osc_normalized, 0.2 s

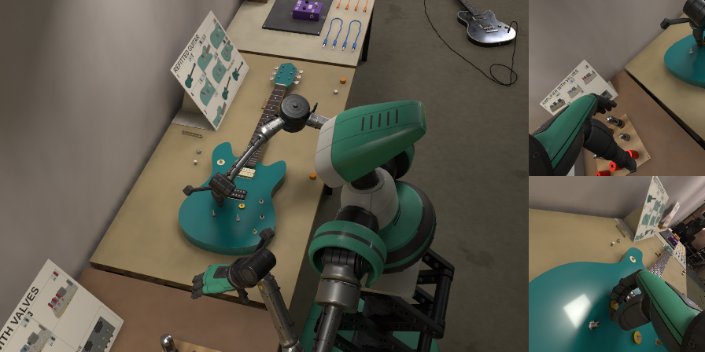R 551 6 59, 1 -1 -100, 49 -87 2, 13, tips 13 32 124, 24 60 125, 5 60 124, -10 43 55, -22 42 51. L 337 416 258, 0 0 -100, -100 0 0, 96, tips 15 12 123, 21 -106 124, 4 -106 125, -13 -107 122, -28 -104 102. Base. Camera -24 992 1400, 26 -62 -74, -93 -36 -3

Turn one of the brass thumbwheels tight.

[0.005, -0.004, 0.000, -0.003, 0.009, 0.687, 0.58, 0.000, -0.024, 0.000, 0.001, 0.017, 0.000, 0.000, 0.020, 0.001, 0.000, 0.000, 0.000, 0.000, 0.000, 0.000, 0.000, 0.000, 0.000, 0.000, 0.000, 0.000, -1.00, 0.000, 0.000, 0.000, 0.000, 0.000, 0.000, 0.000, 0.000, 0.000, 0.000, 0.000, 0.000, 0.000, 0.000, 0.000, 0.000, 0.000, 0.000]
